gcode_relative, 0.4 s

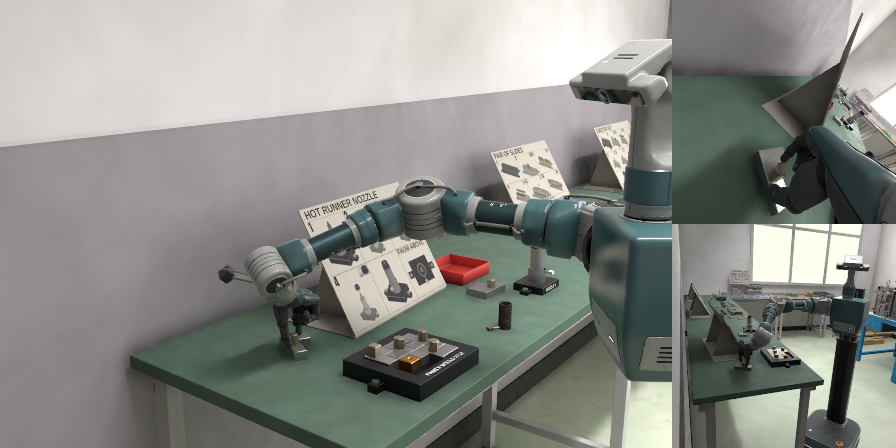R 628 -325 39, -4 -15 -99, -29 -94 15, 20, tips 15 22 125, 15 72 126, 6 43 74, -10 40 66, -21 39 59. Base. Camera 423 1071 610, 8 -97 -23, -100 -8 -1

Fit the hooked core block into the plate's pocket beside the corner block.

G91 G1 X0.5 Y-0.2 Z-1.2 A0.0 B0.0 C0.0 S6.9
M100 (thumb) 0.1 6.5 0.0
M100 (index) 0.2 -7.5 0.1
